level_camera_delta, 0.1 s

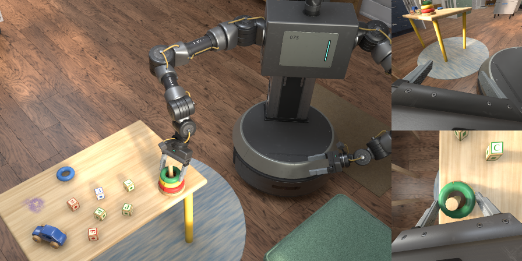R -99 1362 1166, -25 91 -33, -80 0 60, 84. L 495 1488 1314, -94 33 7, 18 31 93, 110. Camera 1896, 0 70 72, 100 0 0

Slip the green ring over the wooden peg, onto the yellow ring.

R500500500500500500526 L500500500500500500500
